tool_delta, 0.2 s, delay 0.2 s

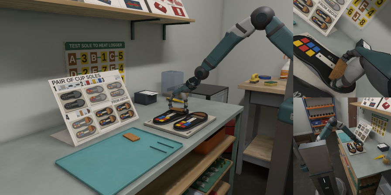R 174 365 1166, -7 99 -8, -78 0 62, 75, tips 15 2 124, 24 92 125, 7 91 125. Base. Camera 422, 0 25 97, 100 0 0

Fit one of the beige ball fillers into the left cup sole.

R493505503497499499485t500509500i500497500m500495500 B500500500
